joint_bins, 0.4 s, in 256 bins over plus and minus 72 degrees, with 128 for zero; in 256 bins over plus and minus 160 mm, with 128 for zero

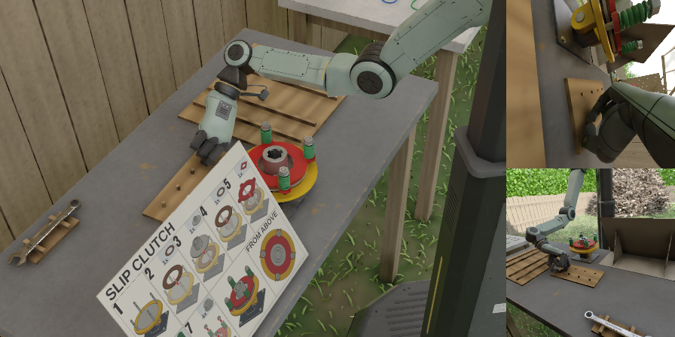R joints -56 30 57 53 -83 -135, 273 604 12, -1 58 -82, -99 9 8, 0, tips 22 43 128, 26 65 130, 8 53 77, -13 50 69. Torso joints 696. Base. Camera -980 539 1149, 72 -3 -69, -11 -99 -6

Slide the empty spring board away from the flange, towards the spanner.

118 129 127 127 138 136 0 128 128 128 128 127 127 128 128 128 128 129 127 128 128 128 128
